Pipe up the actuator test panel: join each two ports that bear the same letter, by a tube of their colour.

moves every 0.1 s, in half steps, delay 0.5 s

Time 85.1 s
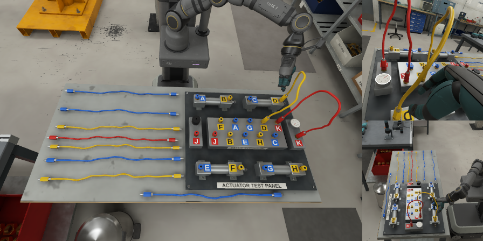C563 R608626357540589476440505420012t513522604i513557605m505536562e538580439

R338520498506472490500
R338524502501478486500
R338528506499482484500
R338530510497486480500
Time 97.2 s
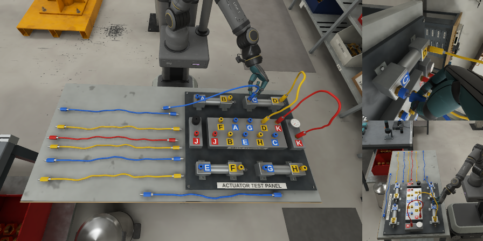C563 R585639355475563426596508474003t512528604i513549605m505538552e520571443

Ri505475487
Rt504524489
hold
hold
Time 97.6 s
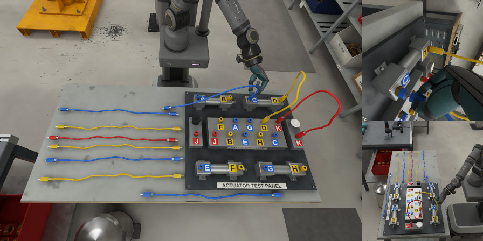C563 R585640355475563426596508474002t512529604i514549605m505538552e520571442

R494506498
R492510498
R492514500
R492518500
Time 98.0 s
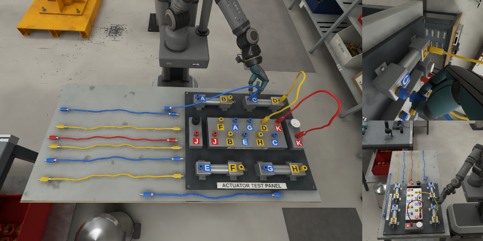C563 R585640355475563426596508474002t512529604i513549605m505538552e520571443

R492514498
hold
hold
hold
hold
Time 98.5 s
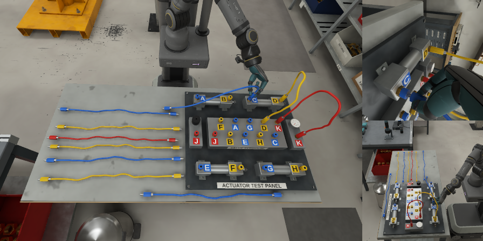C563 R585640355475563426596508474002t512529603i513549605m505538552e520571443

R492514496
Rt504518493i504480491
R494508496t501506498i501493498
R496500498504500500500t500499500i500501500
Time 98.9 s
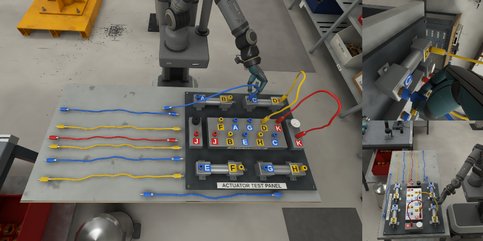C563 R585641355475563426596508474001t511530603i513550605m505538552e520571443

R496492498508500496500t501498500
R498482500512502490500t501498500i500501500
R500474504517502483500t501498500i500501500
R500470506519502481500t500497500i500502500
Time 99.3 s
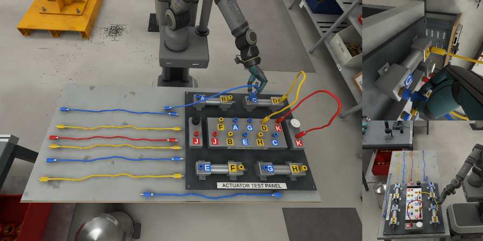C563 R585641355475563426596508474002t511530603i513550605m505538552e520571442

R498474502515500485500
R498480496m500500502
Rt501499501i500501500m500499505
Rt501499501m500498505
